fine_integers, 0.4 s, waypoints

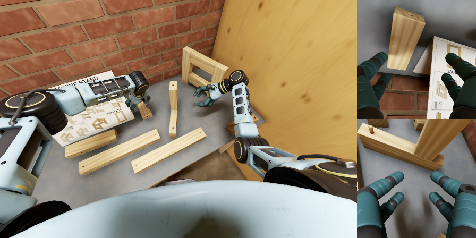R 547 -179 912, 16 69 -70, 96 7 28, 38, tips 19 -26 131, 19 28 131, -19 28 131, -19 -29 131. L 585 159 888, 26 27 -93, -62 78 5, 84, tips 18 50 131, 19 -50 131, -19 -50 131, -19 50 131. Base. Camera 122 -9 1449, 51 -7 -86, -13 -99 0
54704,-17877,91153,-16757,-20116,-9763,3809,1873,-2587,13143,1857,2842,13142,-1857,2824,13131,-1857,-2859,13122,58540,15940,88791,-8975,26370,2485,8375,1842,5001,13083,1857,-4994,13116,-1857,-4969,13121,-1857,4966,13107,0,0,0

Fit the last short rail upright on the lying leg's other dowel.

52284,-21124,86947,-15665,-23142,-8352,1783,1873,-1597,13086,1857,1626,13091,-1857,1631,13079,-1857,-1725,13071,62457,13604,83963,-5116,26701,1258,8390,1843,5049,13079,1857,-5026,13112,-1857,-4998,13117,-1857,4964,13100,23,-12,-2
